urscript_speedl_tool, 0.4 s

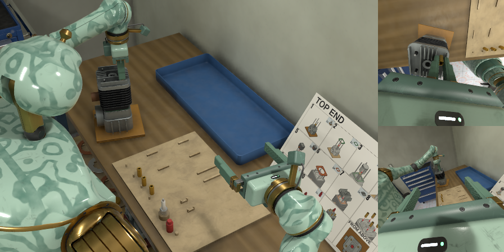R 111 720 770, -44 7 90, 90 9 43, 110. L -215 884 1319, 0 100 0, 19 0 -98, 11. Base. Camera 1109, 0 64 77, 100 1 0

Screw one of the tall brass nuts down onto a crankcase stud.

speedl(in_tool([0.000, 0.000, 0.000, 0.00, 0.00, 0.00]), a=5) # right
rq_move(0) # right
speedl(in_tool([0.001, -0.002, -0.002, 0.01, -0.02, 0.03]), a=5) # left
rq_move(255) # left
set_base([0.000, 0.000, 0.000])
